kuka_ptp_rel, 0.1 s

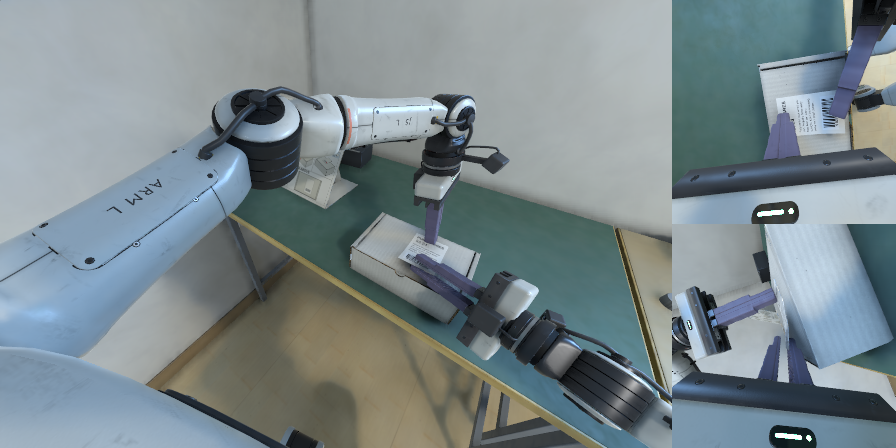R joints 32 57 -60 125 17 -11 -25, 470 -36 100, 59 79 -17, -45 14 -88, 14. L joints 101 -6 -108 42 -60 81 -62, 563 -53 94, -4 -17 -99, -96 29 -1, 0. Torso joints 286. Base. Head 20 42. Camera 147 29 462, 70 25 -67, 34 -94 0

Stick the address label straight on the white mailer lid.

R: PTP_REL {A1 -2.50, A2 -0.16, A3 1.55, A4 1.76, A5 -1.48, A6 -1.25, A7 0.16}
R: GRIP(14.2)
L: PTP_REL {A1 0.02, A2 0.02, A3 0.00, A4 0.05, A5 0.00, A6 -0.01, A7 0.02}
